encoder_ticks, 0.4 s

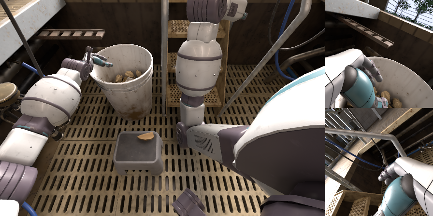R joints 65 9 31 135 129 95 -81, 542 -665 900, 66 -68 -33, -74 -65 -16, 111, tips 21 -8 153, 30 123 155, 6 124 154. L joints 101 3 -68 59 41 -31 79, 975 -294 608, 4 -78 -63, -100 -6 0, 40, tips 21 -28 153, 30 -89 154, 5 -88 155. Torso joints 185. Camera 261 -50 1111, 40 -40 -82, -71 -71 0
2787,2153,2403,3584,3517,3130,1121,111,21,-8,153,30,123,155,6,124,154,3193,2084,1271,2721,2517,1701,2949,40,21,-28,153,30,-89,154,5,-88,155,185

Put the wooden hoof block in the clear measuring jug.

2600,2166,2380,3594,3649,3045,1236,91,22,2,154,30,117,155,6,120,154,3119,2144,1343,3004,2221,1426,3232,41,22,-27,153,30,-89,154,6,-88,155,184
